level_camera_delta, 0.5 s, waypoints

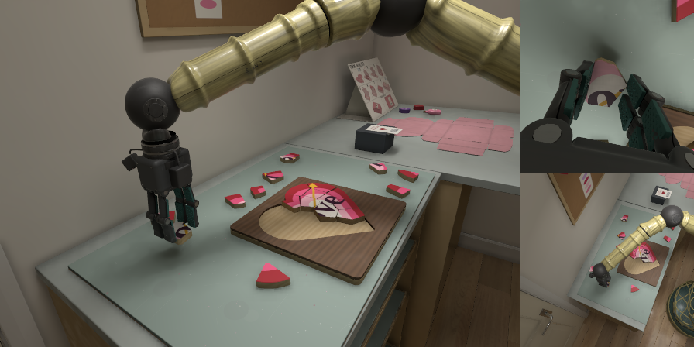R -178 331 532, 1 100 2, 57 -2 82, 46. Camera 417, -2 40 92, 100 4 0

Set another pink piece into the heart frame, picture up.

R677501568504532494490
